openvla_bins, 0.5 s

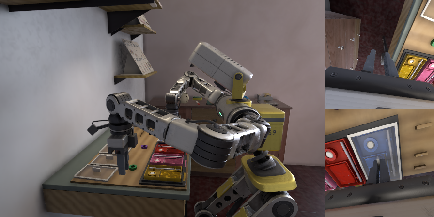R 52 149 1151, 2 97 23, 15 -23 96, 4. L -123 187 663, 2 97 24, 15 -24 96, 22. Base. Camera 479, -2 -97 -24

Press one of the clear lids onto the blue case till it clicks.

128 140 131 128 128 128 0 128 128 128 128 128 128 51 128 128 128
